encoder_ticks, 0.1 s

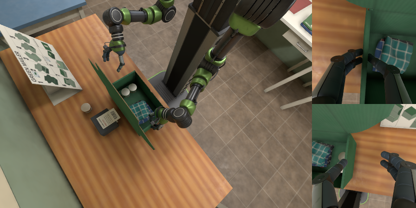R joints 2 -16 127 46 -91 75, 442 -136 198, 49 10 -87, 20 -98 0, 79, tips 0 -49 146, 12 48 147, -12 47 147. L joints 23 -12 111 45 -96 65, 444 267 110, 38 -1 -93, -1 -100 0, 5, tips 0 13 146, 12 -9 147, -12 -9 147. Torso joints 715. Base. Camera 605 344 934, -28 -19 -94, -79 60 12
2065,1867,3490,2566,1007,2904,79,0,-49,146,12,48,147,-12,47,147,2310,1912,3308,2564,959,2782,5,0,13,146,12,-9,147,-12,-9,147,715,0,0,2048

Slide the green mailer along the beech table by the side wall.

2065,1867,3490,2566,1007,2905,79,0,-49,146,12,48,147,-12,48,147,2363,1930,3293,2565,919,2747,0,0,4,142,12,-1,144,-12,-2,144,715,0,0,2048
